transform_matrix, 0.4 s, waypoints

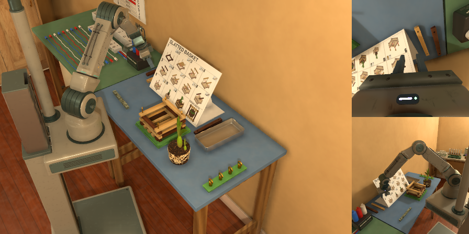R 482 430 141, 34 -4 -94, 10 100 0, 30. Base. Camera 54 -1263 1298, 24 71 -66, 94 -33 -2
matrix: -0.935 0.099 0.341 0.482 0.092 0.995 -0.035 0.430 -0.343 -0.001 -0.939 0.141; gripper: 0.030
base: 0.000 0.000 0.000

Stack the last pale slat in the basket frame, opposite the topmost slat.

matrix: -0.870 -0.300 0.391 0.483 -0.274 0.954 0.120 0.465 -0.409 -0.002 -0.913 0.088
